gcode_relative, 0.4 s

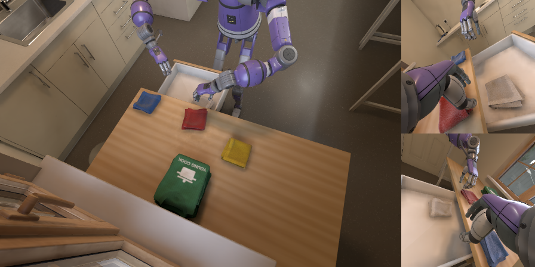R 431 -250 923, 13 14 -98, 54 82 19, 42, tips 15 18 124, 21 75 125, 4 76 125, -13 76 121. L 518 20 898, 2 -10 -99, -18 98 -10, 42, tips 15 -19 124, 21 -75 125, 4 -75 125, -12 -76 121. Base. Camera 1107 332 1816, -37 -24 -90, -39 92 -8

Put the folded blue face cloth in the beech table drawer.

T1 G91 G1 X43.7 Y-6.9 Z-0.5 A-7.2 B4.9 C10.6 S41.8
T2 G91 G1 X19.7 Y8.2 Z0.4 A-1.9 B-0.2 C1.1 S41.7
